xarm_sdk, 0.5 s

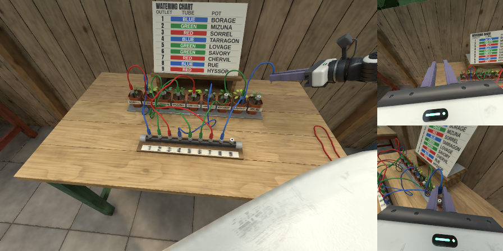R 488 -565 234, 82 27 -50, 29 -96 -4, 13. L 700 218 505, 85 -39 -36, -42 -91 0, 24. Base. Head -25 49. Camera 140 -33 570, 59 -28 -76, -43 -90 0
right.set_servo_cartesian([487.9, -565.3, 234.5, -175.5, -59.8, 13.0])
right.set_gripper_position(89)
left.set_servo_cartesian([699.7, 217.6, 504.6, 179.8, -68.8, -24.7])
left.set_gripper_position(160)
base.move(0.0, 0.0, 0.0)
head.move(-25.2, 49.1)

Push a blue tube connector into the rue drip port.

right.set_servo_cartesian([500.4, -566.7, 227.4, -177.7, -68.6, 13.3])
right.set_gripper_position(3)
left.set_servo_cartesian([699.5, 217.2, 504.6, 179.9, -68.8, -24.7])
